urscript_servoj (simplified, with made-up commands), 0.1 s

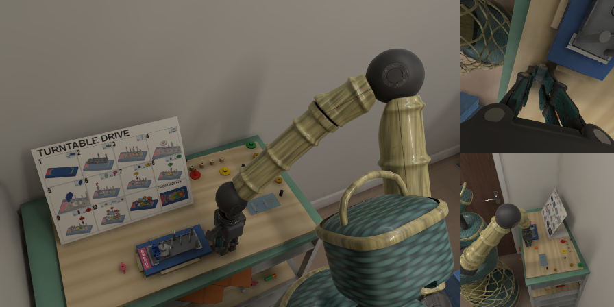R joints 142 7 48 130 -54 -40 -12, 465 64 37, 0 0 -100, 99 12 0, 19. Torso joints 482. Camera -80 359 1059, 63 -32 -71, -37 -92 8
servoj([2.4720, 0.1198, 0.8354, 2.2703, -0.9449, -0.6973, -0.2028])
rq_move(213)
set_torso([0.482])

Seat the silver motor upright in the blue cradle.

servoj([2.4768, 0.1268, 0.8411, 2.2698, -0.9373, -0.7069, -0.2086])
rq_move(225)
